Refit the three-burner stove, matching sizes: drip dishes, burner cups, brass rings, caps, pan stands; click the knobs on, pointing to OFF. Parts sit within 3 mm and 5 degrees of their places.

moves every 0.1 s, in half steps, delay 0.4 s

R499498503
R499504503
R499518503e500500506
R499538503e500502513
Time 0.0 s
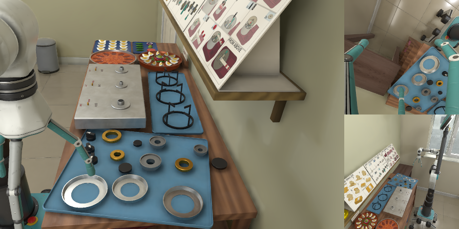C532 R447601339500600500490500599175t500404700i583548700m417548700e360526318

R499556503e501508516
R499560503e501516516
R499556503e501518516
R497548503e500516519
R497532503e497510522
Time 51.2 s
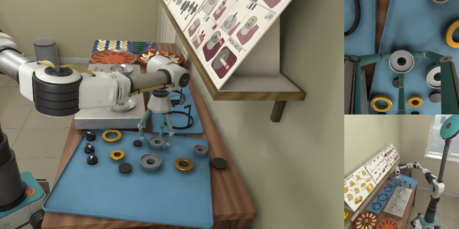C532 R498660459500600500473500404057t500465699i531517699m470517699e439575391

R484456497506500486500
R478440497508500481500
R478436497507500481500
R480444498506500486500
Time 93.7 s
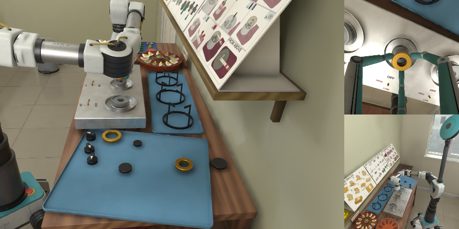C532 R450636546500600499499499400045t500471699i525515699m475515699e460581460

R496502499
hold
hold
hold
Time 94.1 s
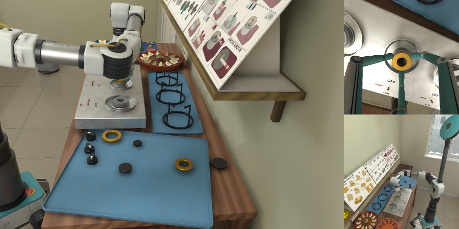C532 R451639547500600500499500400045t500471699i525515699m475514699e459583461

Rt500511498i484491495m515491495
Rt500504500i495497499m505497499
Rt500499500i501500500m499500500
Ri501501500m499501500
R498500501t500498499i501501500m499501500
Rt500498500i502501500m498501500
Rt500494500i505503500m495503500
Ri505503500
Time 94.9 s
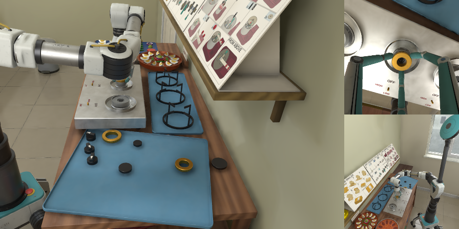C532 R450639547500600500499500400049t500469699i527516699m473515699e460583460

hold
Rt500498500
R496494499t500496500i503501500m497502500
R496486499t500493500i506503500m494504500
R499474496t500494501
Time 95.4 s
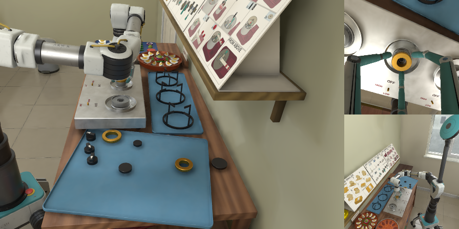C532 R451640547500600500499500400059t500464699i531518699m469518699e459583460

R507460483
R519452462501500496500
R537456432502500493500m499500501
R551464404501500491500
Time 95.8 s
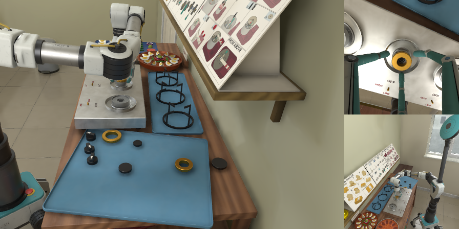C532 R450639547500600500499500400070t500458699i536521699m464521699e459583460

R563476381501500491500
R568486371501500489500
R571492366503500489500e480484357
R571494366503500489500
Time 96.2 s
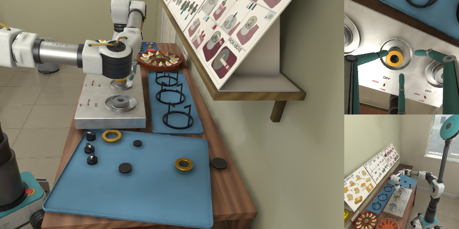C532 R454633541502600501499501400075t500456700i538522699m462522699e460580456

R573494366503500489500
R573496366501500489500
R573498367501500489500
R571498366501500489500
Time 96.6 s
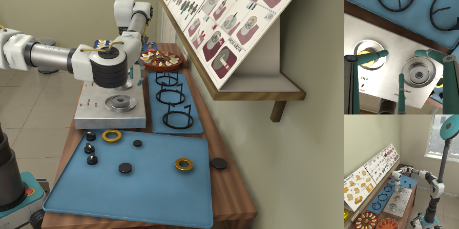C532 R466631522507600502499502400075t500456700i538522699m462522700e459578437

R571498366503500489500
R571496366502500487500
R573496366502500487500
R573496366502500487500
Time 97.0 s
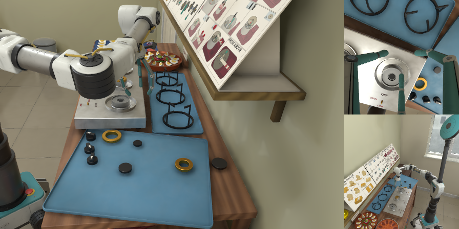C532 R478631502513599503499503400075t500456700i538522699m462522700e453576416

R573498366501500489500
R571500366501500489500
R571510368501500489500
R570520371502500487500
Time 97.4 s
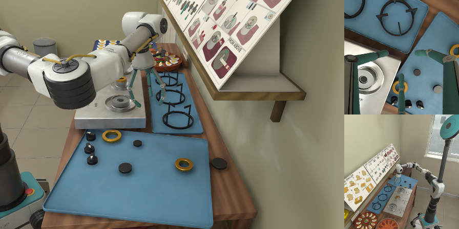C532 R489631481519598505500505400075t500456700i538522699m462522700e444574398

R568534371502500487500
R567546374502500487500e447488452
R566558378503500489500e457494463
R562564386503500489500
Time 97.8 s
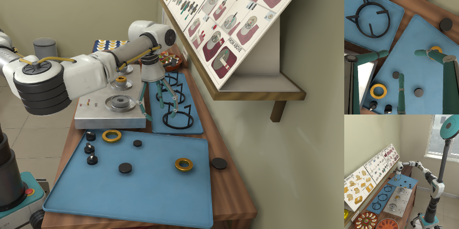C532 R501632461524597506500506400075t500456700i538522699m462522700e434571386

R551558404
R537546425499502492500
R521526453
R509512476
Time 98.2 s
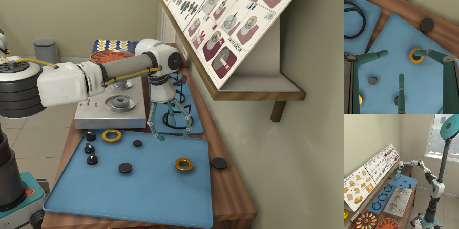C532 R513639443530595507501507400075t500456700i538522699m462522700e426568378

hold
hold
R498498501
hold
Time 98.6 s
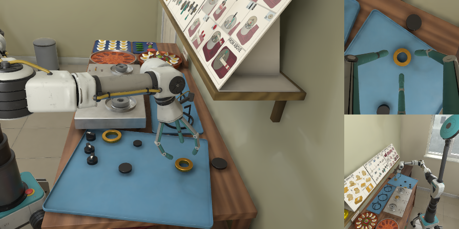C532 R519646431533594507500508400075t500456700i538522699m462522700e422568375

hold
hold
R497496503
hold
R497496505
R497496503
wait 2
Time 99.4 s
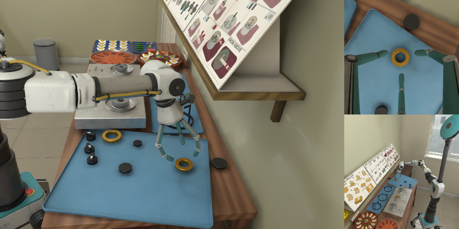C532 R520647430533594507500507400075t500456700i538522699m462522700e422568375

R500506500501500504500
R504518501500498506500
R509536503498498513500
R514550504496498520500
R514554504495500525500
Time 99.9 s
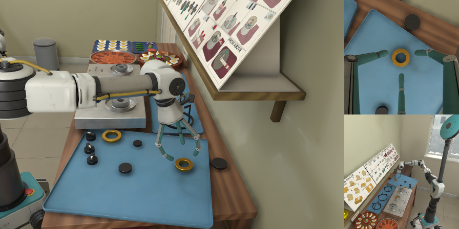C532 R520647431533594507500507400075t500456700i538522699m462522700e422568375

R512552505495500529500
R509540503493500532500
R508530504492500534500
R505520503491500532500
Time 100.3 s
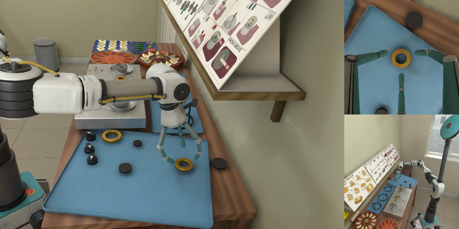C532 R521651431528596507501507400075t500456700i538522699m462522700e426569378

R503512503494500527500
hold
hold
R496496501499500503500
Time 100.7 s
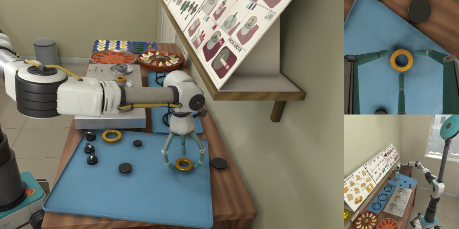C532 R522659431512599504500504400075t500456700i538522699m462522700e435573386

Rt500503500i498499501m503499500
Rt500509500i493496501m508496500
Rt500512500i490494500m511494500
Rt500503499i495497499m504497499
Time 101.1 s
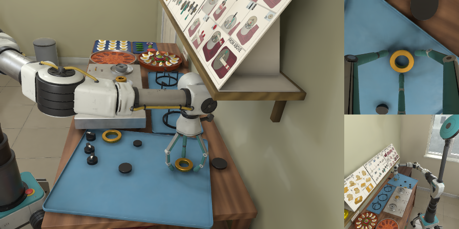C532 R522661431500600501500501400075t500456700i538522699m462522700e440576393

Rt500507498i489494497m510494497
Rt500513497i482490495m518490495
Rt500517496i479488494m522489494
hold
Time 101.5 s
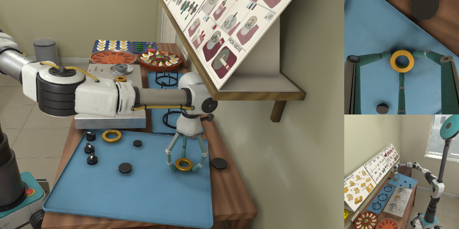C532 R522661432500600501500501400060t500464700i532519700m468519700e440576393

Rm520488495
R496494499500500494500t500514497
R493490498502500487500
R491480497506500473500
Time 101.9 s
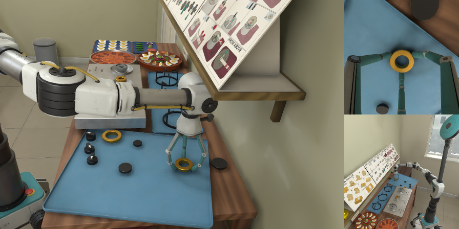C532 R522661432500600501500501400056t500466699i531518699m470518699e440576393

R487470498509500463500
R480452498511500457500
R474438498511500457500
R474436498510500465500
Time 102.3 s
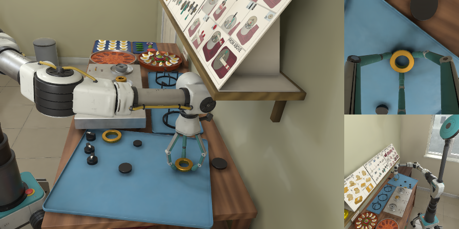C532 R522661431503600501500501400056t500467698i531518699m470518699e439576392

R477442499507500475500e449482458
R484462501504500486500
R490478501
hold
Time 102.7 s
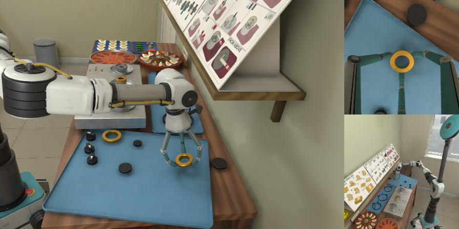C532 R521654431525597506500506400056t500467698i530518699m470518699e429570381

hold
hold
hold
hold
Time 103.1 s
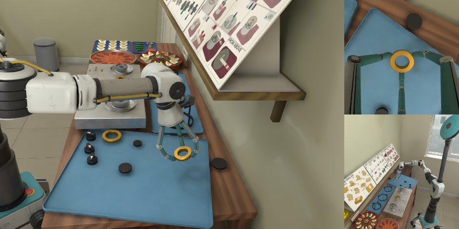C532 R520649431533594508501508400056t500467698i530518699m470518699e422568375

hold
hold
R497496499
hold
hold
Rm521488494
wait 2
R492478507
R486460517
R475436541499500503500
R464422566499500504500
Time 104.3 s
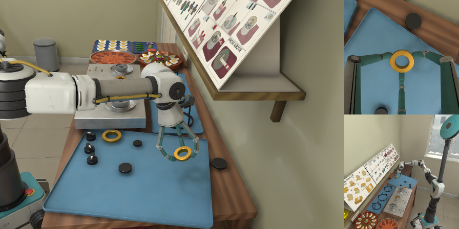C532 R520649431533594508501508400056t500467698i530518699m470518699e422568375

R452422593498500507500
R443432611498500507500
R436448621498500507500
R431462627499500509500
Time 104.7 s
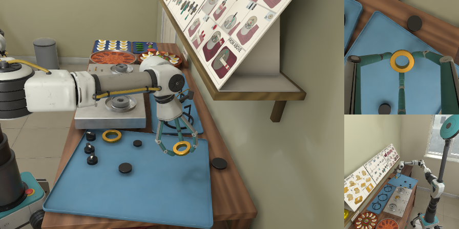C532 R518643434532594508501508400056t500467698i530518699m470518699e422567375

R430476629499500509500
R431484631497500509500
R429490634497500509500
R429494634497500509500
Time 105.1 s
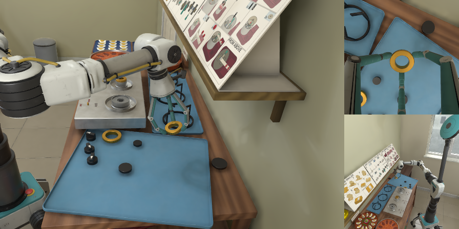C532 R509634450529595507500507400056t500467698i531518699m470518699e427568378

R429494634499500509500e563522581
R429494632499500509500e561518586
R429494632499500509500e560514594
R429496632499500509500e559514605
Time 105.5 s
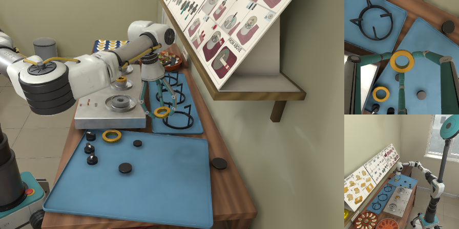C532 R499632470524597506500506400056t500467698i531518699m470518699e436571387

R429496634499500509500e556516608
R429496634499500509500e552516616
R429496634499500509500e547514620
R429494632499500509500
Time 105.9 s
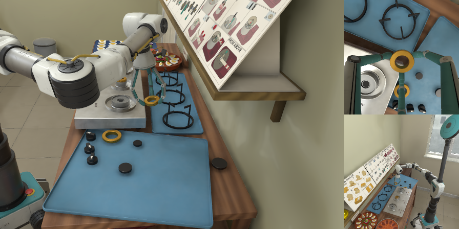C532 R488632490520598505500505400056t500467698i531518699m470518699e446575401

R429494632499500509500
R429496632499498509500
R429496632499498509500
R429496634499500509500
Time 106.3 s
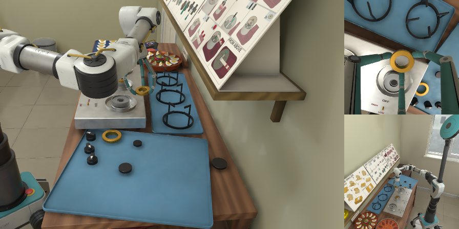C532 R478632510515599504499504400056t500467698i531518699m470518699e455577419

R429494634499500509500
R429496634498500507500
R429496632498500507500
R429496632498500507500
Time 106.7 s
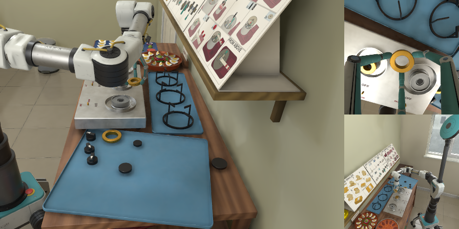C532 R467632531510599503500503400056t500467698i531518699m470518699e459579439

R431496631499500509500
R431496627501500508500
R442496607500500506500
R453496582
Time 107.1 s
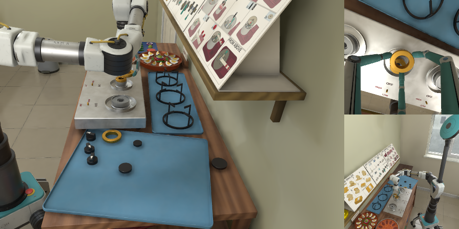C532 R456632551505600501499501400056t500467698i531518699m470518699e460579461

R470496551501500502500
hold
hold
hold
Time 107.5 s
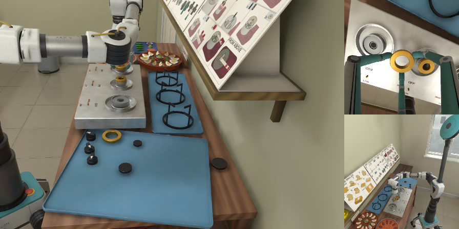C532 R447632569501600500499500400056t500467698i531518699m470518699e455579481

hold
R497496509
R497498522
R497498543
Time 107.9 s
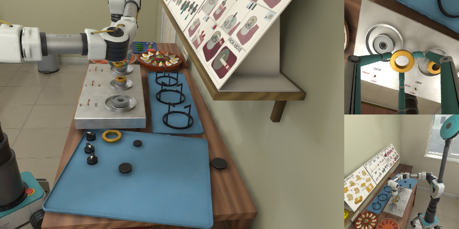C532 R444632574500600500499500400056t500467698i531518699m470518699e453579487

R496500560
R497504570500500500500
R497508570
R498516559500500500500
R497524543
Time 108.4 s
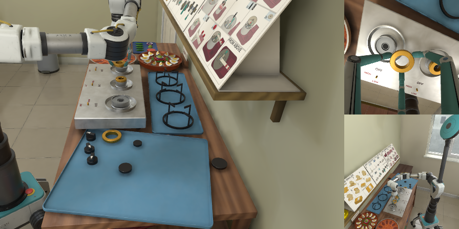C532 R444632577500600501499501400056t500467698i531518699m470518699e452579490

R498530526
R498530513
R497524505
R496516501
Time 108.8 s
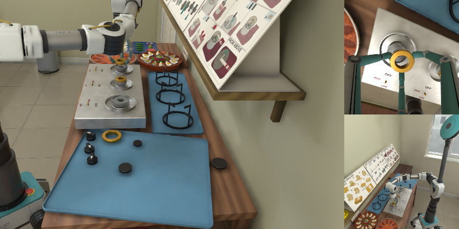C532 R444633587500600500499500400056t500467698i531518699m470518699e448577499

hold
hold
hold
hold
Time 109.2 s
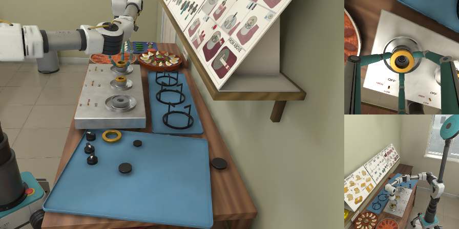C532 R444638590500600500499500400056t500467698i531518699m470518699e446579502

hold
hold
Rt500507499i489494498m511494498
Rt500500499i500500501m500500501
Rt500499500i501500500m499500500
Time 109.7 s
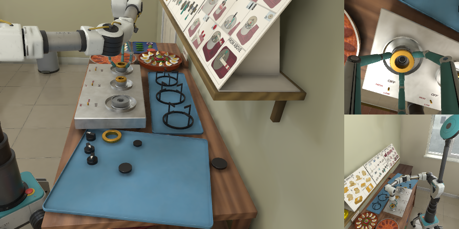C532 R444639590500600500499500400057t500466699i531518699m470518699e446580502

Rt500499500i501501500m499501500
Rt500498500i501501499m499501499
Rt500498500i502501500m498501500
Rt500493501i505503500m495503500
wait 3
R498494501t500495500i504502500m495502500
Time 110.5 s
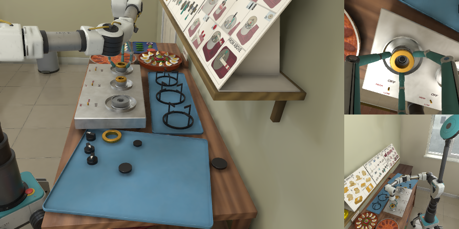C532 R444639590500600500499500400062t500463698i533519699m467519699e446580502

R497484499t500493500i506503500m494503500
R497470490500502500500
R498456473500506500500
R501452443500512500500
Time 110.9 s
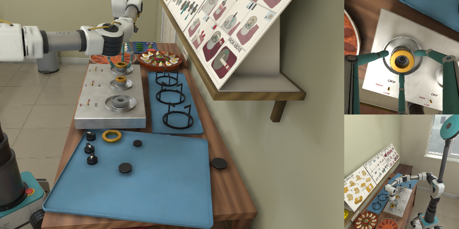C532 R444639590500600500499500400073t500457699i537522699m463522699e446580502

R507458410500518500500
R508470380500522500500e553484389
R509482363498526501500e553488370
R508488355498528501500e547490365
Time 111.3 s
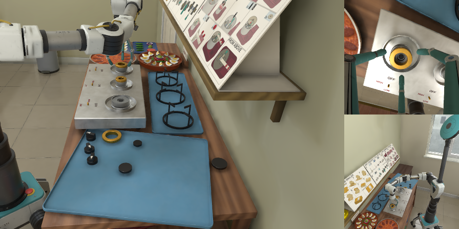C532 R444635589500600500498500400086t500451699i543525699m458525699e447579501

R505492351498530501500
R507496351498530501500
R507498351498530501500
R507498351498530501500
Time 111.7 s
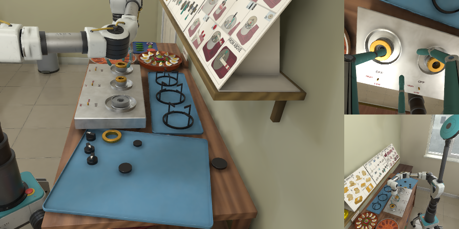C532 R446631571500600501486501401086t500451699i543525699m457525699e454577486

R508498353498530501500
R508496353499530503500
R508498353498528501500
R508498353498528501500
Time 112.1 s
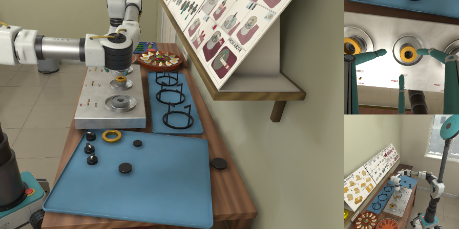C532 R448630549501600501471501404086t500451699i543525699m457525699e459577465

R506498353498528501500
R508498353498530501500
R508500353498530501500
R508504353498530501500
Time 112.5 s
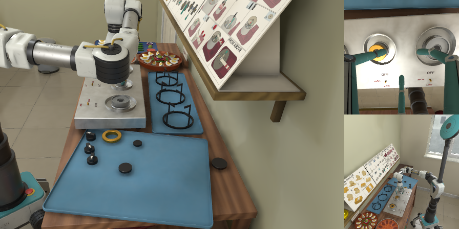C532 R450630526500600501456501410086t500451699i543525699m457525699e460578442

R506512353498528501500
R506522355498528501500
R506534360498528501500
R506548366498526501500
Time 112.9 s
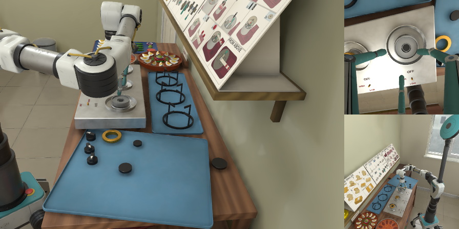C532 R451631504500600501443501418086t500451699i543525699m457525699e455577419

R505566379500526500500
R504572400500520500500
R502570428500516500500
R499554456
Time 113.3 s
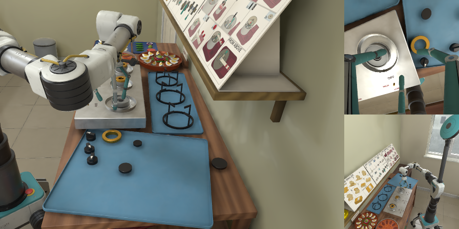C532 R453635481500600500431500427086t500451699i543525699m457525699e443574397

hold
R499514492
hold
hold
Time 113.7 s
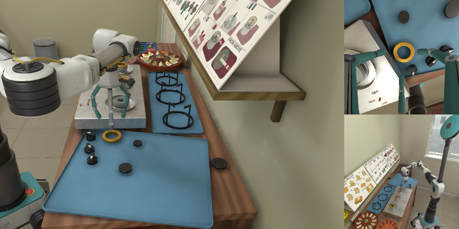C532 R454645466500600500424500435086t500451699i543525699m457525699e430570382

hold
hold
R496508501
R496522501
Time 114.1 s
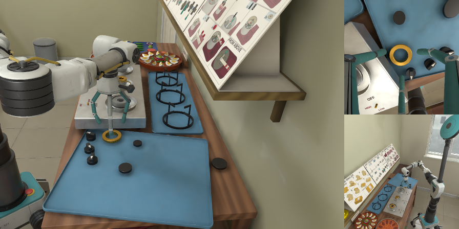C532 R454648465500600500423500436086t500451699i543525699m457525699e428569380

R496540501
R496552501
R496554501
R496548501499502498500
R498534501
R498522501
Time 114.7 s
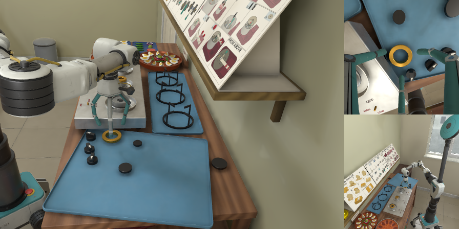C532 R454651465500600500423500436086t500451699i543525699m457525699e428569380

R498512501500500500500
hold
hold
Rt500503500i497499500m502498500
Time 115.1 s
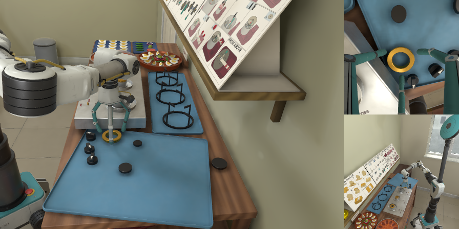C532 R454659465500600500423500436086t500451699i543525699m457525699e429570381

Rt500508500i493496500m507496500
Rt500512500i490494500m510494500
Rt500503500i497498500m504498500
Rt500507499i491495499m510494499
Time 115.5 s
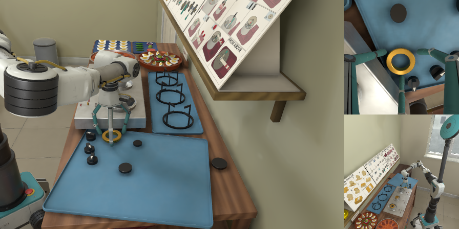C532 R454661465500600500423500437086t500451699i543525699m457525699e430570381

Rt500513497i484491496m518488496
Rt500517496i480489495m521486495
Rt500516497
R496496499i482490496
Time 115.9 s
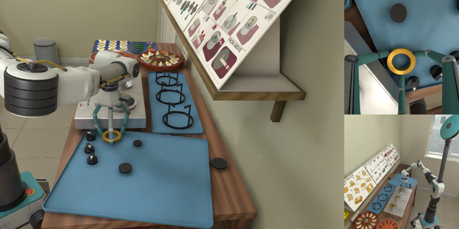C532 R454661465500600500423500436069t500458699i535520699m464522700e430570381

R496488499t500515498
R496480499
R496460501
R496444501
R496440501
R498446501
